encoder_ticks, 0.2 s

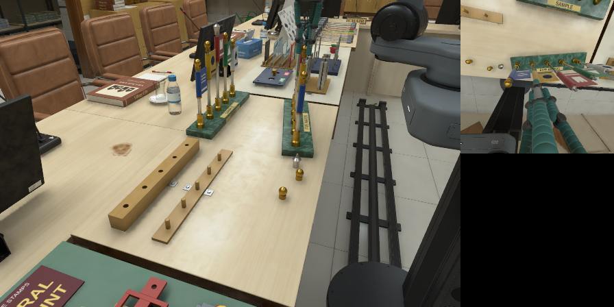R joints 23 -3 -2 123 -21 69 -89, 433 -148 309, 0 -2 -100, 78 -63 1, 20. Torso joints 807. Base. Camera 294 852 535, 30 -80 -52, -93 -36 0
2306,2011,2023,3445,1814,2836,1039,20,807,0,0,2048

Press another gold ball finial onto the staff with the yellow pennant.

2305,2012,2027,3456,1820,2818,1046,10,807,0,0,2048
